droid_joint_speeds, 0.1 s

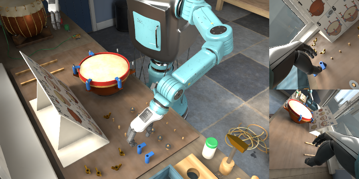R joints 69 72 -34 107 99 -80 -20, 499 -330 212, 0 0 -100, 62 79 0, 60, tips 15 9 124, 21 84 125, 4 84 125. L joints 111 57 -113 65 105 -39 -8, 667 445 94, 1 0 -100, -98 19 -1, 44, tips 15 -17 125, 24 -76 125, 6 -76 125. Torso joints 187. Base. Camera 1046 800 790, -52 -53 -67, -71 71 -1

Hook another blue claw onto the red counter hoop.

[0.00, 0.00, 0.00, 0.00, 0.00, 0.00, 0.00, 0.38, 0.000, 0.000, 0.000, 0.000, 0.000, 0.000, 0.000, 0.000, 0.000, -0.06, -0.01, 0.02, -0.04, 0.03, 0.03, -0.05, 0.54, 0.000, 0.000, 0.000, 0.000, 0.000, 0.000, 0.000, 0.000, 0.000, 0.000, 0.000, 0.000, 0.00]
